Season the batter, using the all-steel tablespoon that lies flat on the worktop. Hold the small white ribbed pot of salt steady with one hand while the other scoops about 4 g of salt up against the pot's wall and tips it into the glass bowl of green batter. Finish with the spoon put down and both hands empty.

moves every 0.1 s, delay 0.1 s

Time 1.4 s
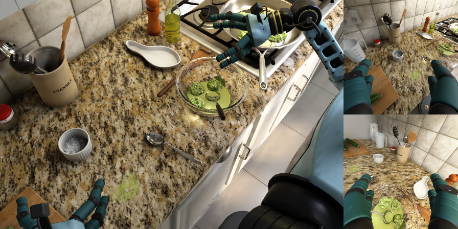C555 R531645413408539501492480598112t519434631i519566631m481566631r481434631e633670382 L451633298479552583597501524112t519566631i519434631m481434631r481566631e516648219

R501500500 L501499500
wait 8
R500499499t500501500i500499500m500499500r500501500 L501501501t500499500i500501500m500501500r500499500
R489499493499502498500t500512500i500488500m500488500r500512500 L497508508500501500500t500497501i500505502m500505502r500495502
R477500487498504495500 L493517517500503500500t500490503i500515504m500515504r500485504
R465501480496506492500t500511499i500489499m500489499r500511499e465502518 L489523523500504500500t500497501i500505502m500505502r500495502
R459503476495508490500t500511499i500490499m500490499r500510499e454503518 L487526526500504500500t500492502i500512503m500512503r500488503
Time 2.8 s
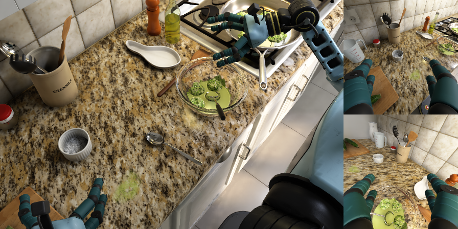C555 R526645411409542502494482598094t519445631i519555632m481555632r481445632e628670386 L449636301481552583598501522102t519560633i519442634m481442634r481558634e514648220

R456505471495509489500t500512496i500489498m500489498r500511498e445502514 L487527527500504500500t500501499i500498499m500498499r500502499
R456506468495510488500t500513488i500488491m500488491r500512491e440501509 L488527527500504500500t500496501i500507501m500507501r500493501
R457508464494511487500t500517483i500485486m500485486r500515486e438497505 L489527527500504500500t500506498i500491497m500491497r500509497
R459511461493511486500t500514485i500484483m500484483r500516483e441490510 L488526526500504501500t500505498i500492497m500492497r500508497
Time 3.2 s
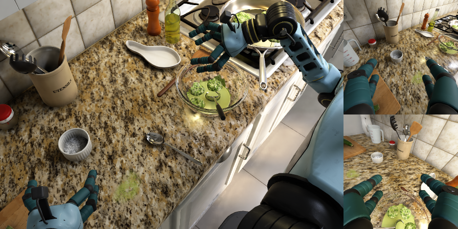C555 R512647402416554509502488599064t519462623i519542627m481542627r481458627e609671389 L445645310485552584599500517095t519557633i519446634m481446634r481554634e508646221

R463515458493512485500t500510490i500487487m500487487r500513487e447483517 L488526526500504501500
R467519457493512484500t500507495i500491491m500491491r500509491e451478520 L488526527500504501500
R473523457493513484500t500502498i500494495m500494495r500506495e454477516 L488526527500504500500
R479527456493513484500t500502499i500498498m500498498r500502498e456479509 L488526527500504500500
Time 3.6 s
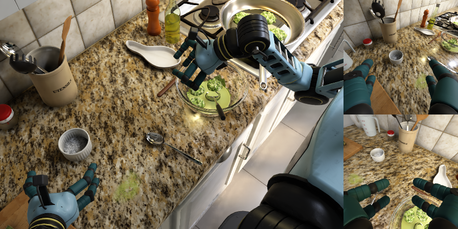C555 R499653389428568514515495599034t519476610i519526611m481526611r481474611e593665395 L440654319489552585599500512109t519563631i519438631m481438631r481562631e501644224

R487530455493512484500t500501499i500501500m500501500r500499500e461481503 L488526527499504500500
R493532456492512484500t500504498i500498499m500498499r500502499e465483499 L488526527499504501500
R500534457492512484500t500501500i500498499m500498499r500502499e471485497 L488526527500504501500
R506535458492512485500t500502499i500496498m500496498r500504498e475488495 L489526527500504501500
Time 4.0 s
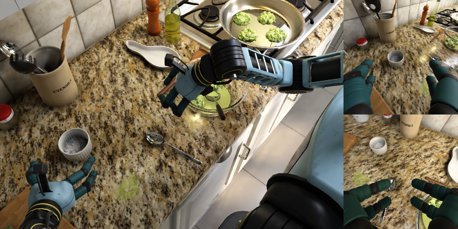C555 R494665373446582518530499595029t519478609i519524610m481524610r481476610e581659395 L436664329495553585600500506110t519563631i519437631m481437631r481563631e493643229

R512536460493511485500t500499501i500499500m500499500r500501500e480490495 L489526527500504500500
R516536463493511486500e484492496 L488526527500504500500
R520535467494510487500i500501500m500501500r500499500e488492499 L488526527500504500500
R523534471494509488500t500499500e492493501 L488526528500504501500
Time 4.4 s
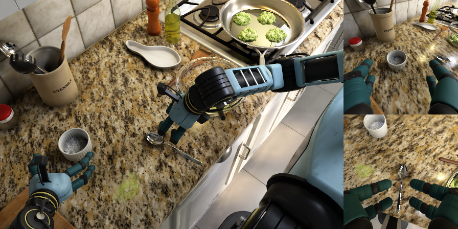C555 R498677361462591518543500590029t519478609i519523609m481523609r481477609e575657394 L431673338499552585600500501110t519563631i519437631m481437631r481563631e488648239

R524531476494508489500e495492504 L488526528500504501500
R524527480495507491500e496492506 L489524527500503501500
R518518487496504493500e497494505 L494517520
R511510493498502496500 L498509512499501500500
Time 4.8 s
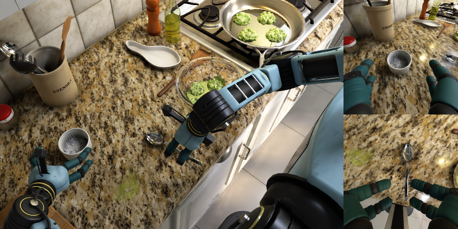C555 R505686353473595516550500587030t519477609i519523609m481523609r481477609e574654395 L427682346502552585600500497110t519563631i519437631m481437631r481563631e485652250

R505503498
hold
hold
hold
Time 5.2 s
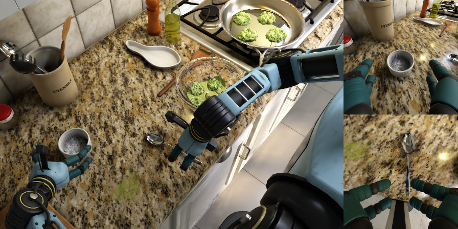C555 R506687353475596515550500586030t519477609i519523609m481523609r481477609e574654396 L427683347503553585600500497110t519563631i519437631m481437631r481563631e484652251

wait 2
R502499500 L502498500
R503499500
hold
L502498500
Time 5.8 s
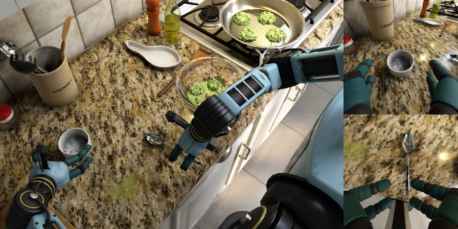C555 R507687353475596515550500586030t519477609i519523609m481523609r481477609e574654396 L427682348503553585600500497110t519563631i519437631m481437631r481563631e484652251

hold
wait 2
R503508503498500498500e501496505 L502507506
R504517506497500495500e502493510 L502514512
R505524509496500493500e502491513 L503520518
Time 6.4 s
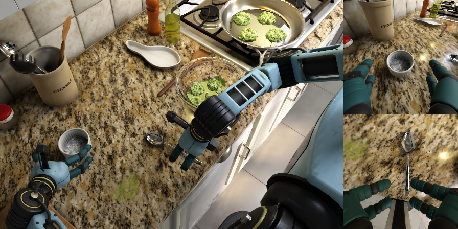C555 R507690353477596514550500586030t519477609i519523609m481523609r481477609e574653397 L427684349503553585600500497110t519563631i519437631m481437631r481563631e484653253

R506525510495500493500e501491513 L503522519
R506525509496500493500e503495509 L503521519500500501500
R505524507496500495500e504499505 L503520518
R504522504 L502516516
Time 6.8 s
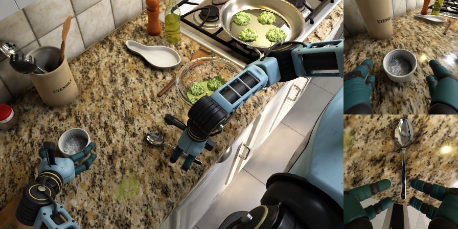C555 R509698356485598509550500586030t519477609i519523609m481523609r481477609e575651400 L428691355503553585600500496110t519563631i519437631m481437631r481563631e485655259

R503521503498500498500 L502514515
R503518502 L502512514
R502516501 L502511513500500500500
R502513500 L502510513
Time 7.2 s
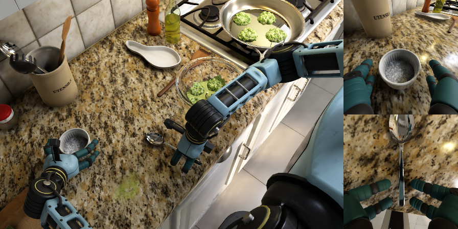C555 R509705357487599508550500586030t519477609i519523609m481523609r481477609e577653400 L428696360503553585600500496110t519563631i519437631m481437631r481563631e485657264

R502510500 L502508512
L502506508
hold
hold
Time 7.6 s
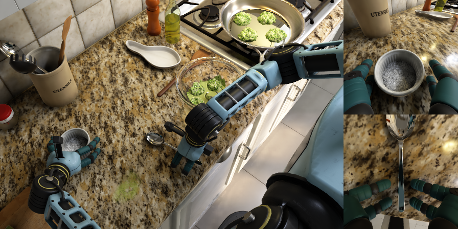C555 R509707357487599507550500586030t519477609i519523609m481523609r481477609e577653400 L428699363503553585600500496110t519563631i519437631m481437631r481563631e485657268

hold
Rm500500501
hold
Rt500505500i500495500m500496501r500505500 Lt500488500i500511500m500511500r500489500
hold
Rt500505500i500495500m500495500r500505500 Lt500489499i500511499m500511499r500489499
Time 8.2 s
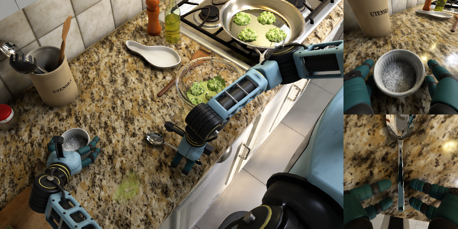C555 R509707357487599507550500586022t519481609i519519609m481520609r481481609e577653400 L428699363503553585600500497090t519552631i519446632m481447632r481553632e485657268

Rt500505500i500495500m500495500r500505500 Lt500490499i500510499m500510499r500490499
Rt500505500i500495500m500495500r500505500 Lt500495500i500497500m500509500r500491500
Rt500505500i500495501m500496501r500505501 Lt500500501m500499500r500495500
R501500500t500505500i500495500m500496501r500504501 Lt500496501i500506501m500504501
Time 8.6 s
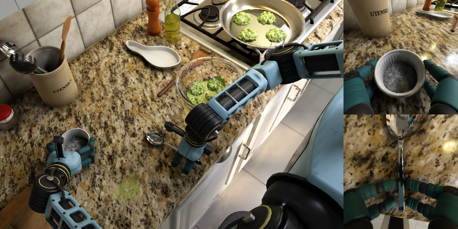C555 R509707357487599507550500586012t519487609i519514609m481515609r481486609e577653400 L428699363503553585600500497087t519549631i519446631m481450631r481547631e485657268

Rt500505500i500495500m500496501r500505501 Lt500492501i500514501m500511501r500492501
Rt500505500i500495500m500495500r500505500 Lt500491500i500516501m500515501r500490501
Rt500505500i500495500m500495500r500505500 Lt500491500i500513500
Rt500505500i500495500m500495500r500505500 Lr500490500
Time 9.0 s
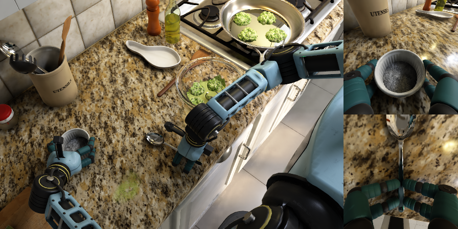C555 R509707357486599507550500586000t519493610i519509609m481510609r481491609e577653400 L428699363503553585600500497082t519548631i519449631m481451631r481546631e485657268

Rt500500499i500499499m500500501r500503500 Lm500513500
Rt500501498i500497498m500498498r500502498 Lm500512500
Rt500502497i500496496m500496496r500504496
Ri500496497m500496497
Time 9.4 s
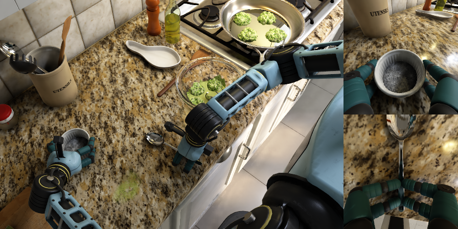C555 R509707357486599507550500586000t519493609i519509609m481510609r481492609e577653400 L428699363503553585600500496082t519548631i519449631m481451631r481546631e485657268

Rr500504497
Rt500503499
hold
hold
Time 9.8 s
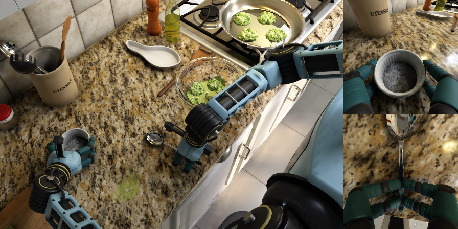C555 R509707357486599507550500586000t519493609i519509609m481510609r481492609e577653400 L428699363503553585600500497082t519548631i519449631m481451631r481546631e485657268

R501495500 L502496500t500487500i500520501m500521500r500483500
R501489500 L502493500t500480499i500530499m500531498r500473498
R501479500 L505491500500501500500t500479499i500531498m500532497r500472497
R502472500t500503497i500495496m500495497 L510491499500503500500i500531498
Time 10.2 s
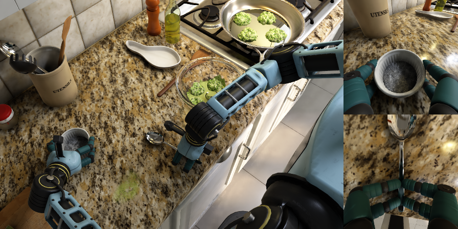C555 R509704357486599507550500586000t519493609i519509609m481510609r481492609e577652400 L428698363503553585600500496081t519547631i519450631m481451631r481545631e485657267

R502467500t500504497i500494496r500505496 L518492498500505500500m500532497
R502465501499500499500 L526494497500507501500
R502464501497499498500i500493495m500493496r500507495 L535496496500510500500
R502465501495498497500e495493503 L541497496501512500500
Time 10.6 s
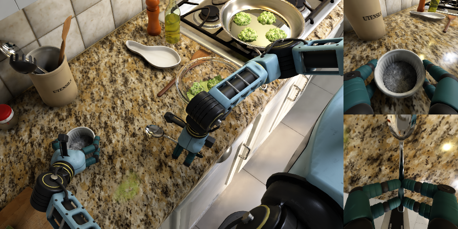C555 R509693357487599506550501587000t519493609i519509609m481509609r481492609e575649402 L435696362509553584599501490081t519547631i519450631m481452631r481545631e486657263

R502469501492497496500t500505496i500492494m500492495r500508494 L544498495501513500500
R503473501489496495500 L544499495500513500500
R503478502486495493500t500506495i500491493m500491493r500509493e499491507 L545499495500513500500
R503481502484494492500e499487510 L545499496500513500500
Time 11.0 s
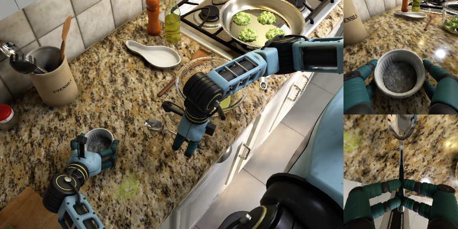C555 R510683357494600492546510588000t519493609i519508609m481509609r481492609e574647403 L451696360522553582597501474081t519547631i519450631m481452631r481545631e488659257

R502484503483494491500t500507495i500490492m500490493r500510492e499488509 L545499496500513500500
R503485502482494491500 L545499496500514499500
R502486502482494491500i500489491m500489491r500510491 L545499495500514499500
R503487502482493491500t500508494i500488491r500511491e498494503 L545499495500514500500
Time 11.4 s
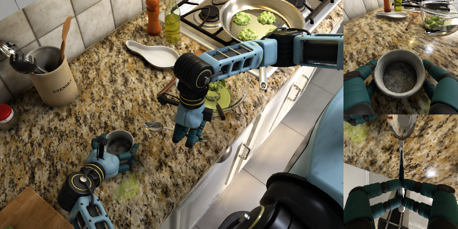C555 R510679358503597475542521588000t519493609i519508609m481509609r481493609e574644406 L464696359532553578592500462081t519547631i519450631m481452631r481545631e490659254

R503487502482493491500e497491504 L546499495500513500500e508504494
R503487502482494491500e496491504 L545499496500513500500
R503487502482494491500e495490503 L541500496501512499500
R503487502482494491500e494489503 L535501497501511500500
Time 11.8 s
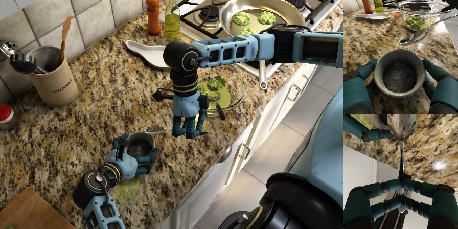C555 R511675358516589457539535585000t519493609i519508609m481509608r481493609e573642407 L478696357543553573586500449081t519547631i519450631m481452631r481545631e493660251

R503487502482493491500e493487502 L526504497500508500500
R503487502482493491500e492487501 L518505498500505500500
R503487501482494491500e491488500 L510507499
R503488501483494492500e490489499 L506506499
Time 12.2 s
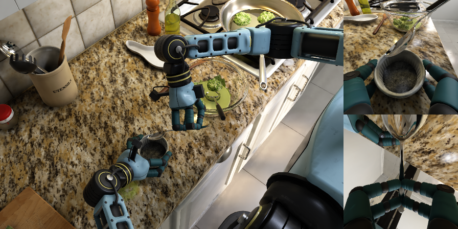C555 R512670358530574440537550579000t519494609i519508609m481508608r481494609e571638407 L485698357548553570582501443081t519547631i519450631m481452631r481545631e494661251

R502491501487496494500e493492498 L503504500
hold
hold
hold
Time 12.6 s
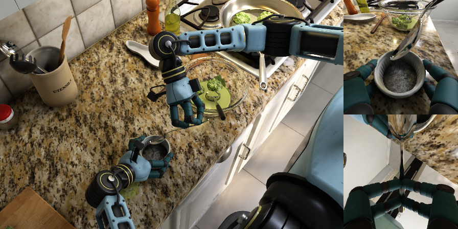C555 R512668358534567434537555575000t519494609i519508609m481508608r481494609e569636407 L486699357548553570582500443081t519547631i519450631m481451631r481545631e495661251

hold
hold
R500504500498499498500
R499509499495498496500
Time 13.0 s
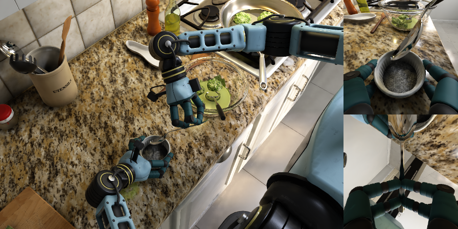C555 R512669358535567434537555575000t519494609i519508609m481508608r481494609e569636407 L486699357548553570582500443081t519547631i519450631m481451631r481545631e494661251

R498513499492498494500
R498514498491498493500t500505496i500492493m500492494r500507494e487502485
R497515498491498493500e485500484
R497515498492498493500e483498482
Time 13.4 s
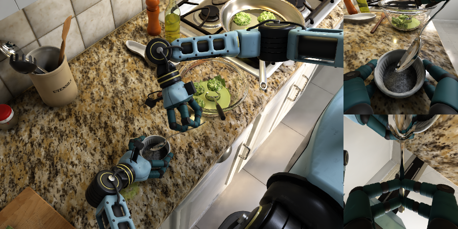C555 R511673357541557429539559570000t519494609i519508609m481508608r481494609e565637402 L486699357548553570582500443081t519547631i519450631m481451631r481545631e494661251

R496515499492498493500
R497515499492498494500
R499516499t500506496i500490493m500491494r500508493
R501515499t500507495i500489492m500490493r500509492
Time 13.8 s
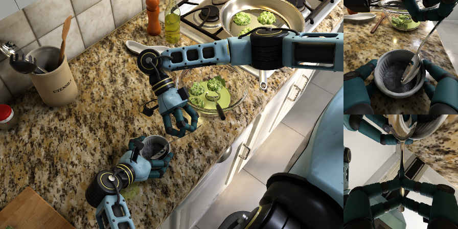C555 R510679357547546425542563565000t519494609i519508609m481508608r481494609e559637395 L485699357548553570582500443081t519547631i519450631m481452631r481545631e494661251

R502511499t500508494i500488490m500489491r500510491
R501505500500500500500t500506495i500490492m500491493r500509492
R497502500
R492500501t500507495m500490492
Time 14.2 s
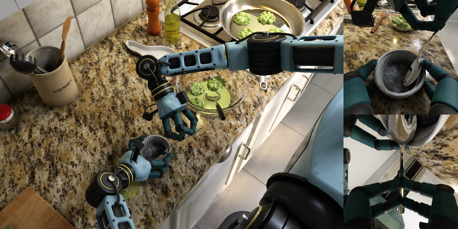C555 R509681357547546425542563565000t519494608i519507609m481508608r481494609e558637392 L486699357548553570582500443081t519547631i519450631m481451631r481545631e494661251

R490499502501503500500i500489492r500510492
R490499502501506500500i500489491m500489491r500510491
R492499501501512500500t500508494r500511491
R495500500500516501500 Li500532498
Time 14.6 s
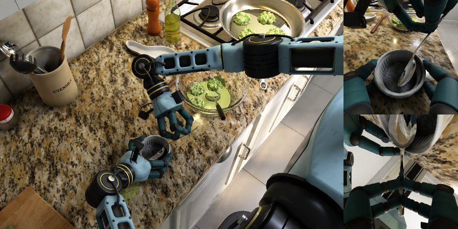C555 R505681357543546422546562563000t519494608i519507609m481508608r481494609e555635389 L485699357548553570582500443081t519547631i519450631m481452631r481545631e494661251

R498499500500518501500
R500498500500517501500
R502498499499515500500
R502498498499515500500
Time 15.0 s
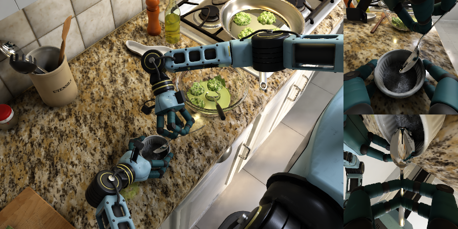C555 R504681357526547415558563552000t519495608i519507608m481507607r481495608e564640399 L485699357548553570582500443081t519547631i519450631m481452631r481545631e494661251

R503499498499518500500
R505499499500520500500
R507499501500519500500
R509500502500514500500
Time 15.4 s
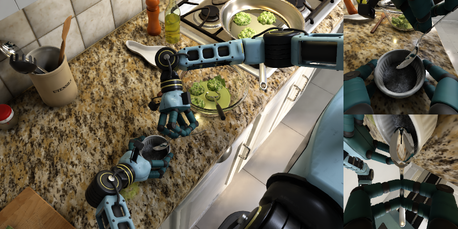C555 R504681356510547412566563541000t519495608i519506608m481507607r481495608e575645406 L486699357548553570582500443081t519547631i519450631m481452631r481545631e494661251

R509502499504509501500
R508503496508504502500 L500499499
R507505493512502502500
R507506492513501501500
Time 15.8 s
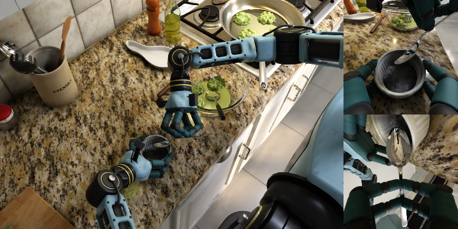C555 R506682355502555416567561541000t519494608i519506609m481507607r481495608e580645410 L486699357549553569582500443081t519547631i519450631m481452631r481545631e494661251

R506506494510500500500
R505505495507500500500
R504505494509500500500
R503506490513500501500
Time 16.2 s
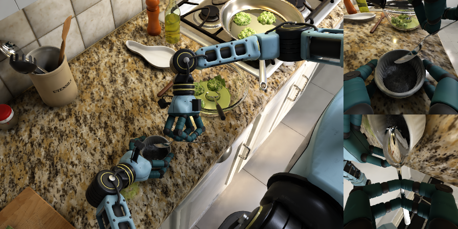C555 R507683354501562422567558547000t519494608i519506608m481506607r481496607e581644411 L486699357548553570582500443081t519547631i519450631m481452631r481545631e494661251

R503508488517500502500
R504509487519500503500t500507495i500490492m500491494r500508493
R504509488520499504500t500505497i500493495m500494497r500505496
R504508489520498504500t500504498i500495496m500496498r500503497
